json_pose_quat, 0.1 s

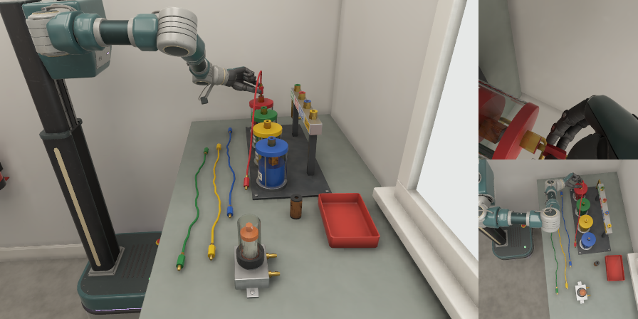R 620 95 983, 90 -27 -35, 27 96 -4, 11, tips 15 33 124, 24 58 125, 6 59 125, -11 43 56, -22 42 51. Base. Camera 539 -1080 1356, 0 87 -49, 100 -2 -5
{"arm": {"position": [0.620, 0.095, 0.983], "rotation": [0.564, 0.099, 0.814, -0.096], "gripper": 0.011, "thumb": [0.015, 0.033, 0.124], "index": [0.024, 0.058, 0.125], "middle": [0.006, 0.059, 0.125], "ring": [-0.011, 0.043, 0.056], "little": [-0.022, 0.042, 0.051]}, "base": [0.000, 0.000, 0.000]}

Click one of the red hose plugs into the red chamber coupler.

{"arm": {"position": [0.619, 0.095, 0.978], "rotation": [0.563, 0.098, 0.815, -0.096], "gripper": 0.000, "thumb": [0.016, 0.051, 0.117], "index": [0.022, 0.050, 0.122], "middle": [0.006, 0.051, 0.121], "ring": [-0.010, 0.043, 0.056], "little": [-0.021, 0.041, 0.052]}}
